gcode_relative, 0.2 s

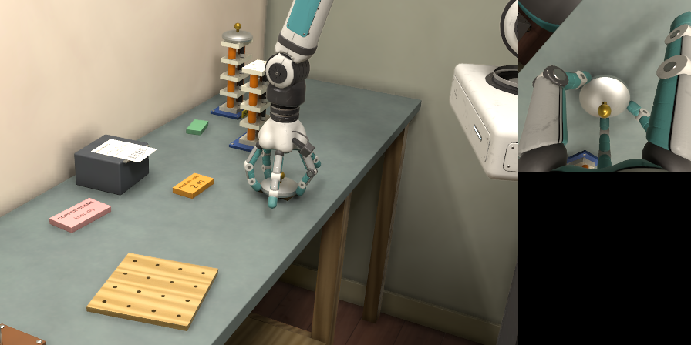R 461 -204 25, 0 0 -100, 92 -39 0, 77, tips 0 -46 146, 112 -36 130, 28 38 146, -28 38 146, -112 -36 130. Camera 437 1116 673, 5 -90 -43, -100 -8 5

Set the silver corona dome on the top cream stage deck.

G91 G1 X0.0 Y0.0 Z0.0 A0.0 B0.0 C0.0 S59.4
M100 (thumb) 0.0 17.9 -8.6
M100 (index) -3.0 1.0 2.0
M100 (middle) -10.4 -13.8 -6.5
M100 (ring) 9.4 -12.8 -6.5
M100 (little) 2.9 1.3 2.8
